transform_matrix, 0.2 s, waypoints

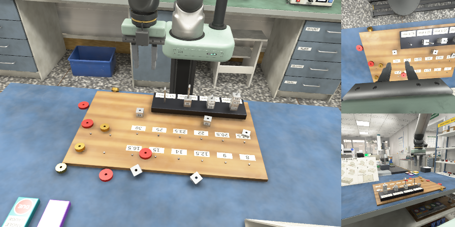R 539 -124 205, 0 0 -100, 0 100 0, 38. Base. Camera 1186 -27 579, -76 -2 -65, -6 100 5
matrix: -1.000 0.002 -0.001 0.539 0.002 1.000 0.001 -0.124 0.001 0.001 -1.000 0.205; gripper: 0.038
base: 0.000 0.000 0.000

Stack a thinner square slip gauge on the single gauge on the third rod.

matrix: -1.000 0.003 0.002 0.543 0.003 1.000 -0.002 -0.136 -0.002 -0.002 -1.000 0.157
